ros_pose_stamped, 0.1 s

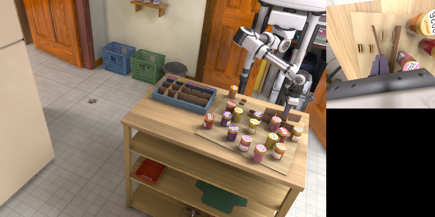R 652 140 922, 0 0 -100, 99 12 0, 1. Base. Camera 1989 -33 1783, -74 -30 -60, -42 91 6
pose: {position: {x: 0.6518, y: 0.1402, z: 0.9217}, orientation: {x: 0.665, y: 0.747, z: 0.000, w: 0.001}}
gripper: {position: 0.0014}
base: {forward: 0.0000, left: 0.0000, turn_left: 0.000}

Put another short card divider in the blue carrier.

pose: {position: {x: 0.6518, y: 0.1402, z: 0.9297}, orientation: {x: 0.665, y: 0.747, z: -0.001, w: 0.000}}
gripper: {position: 0.0004}
base: {forward: 0.0000, left: -0.0001, turn_left: 0.000}
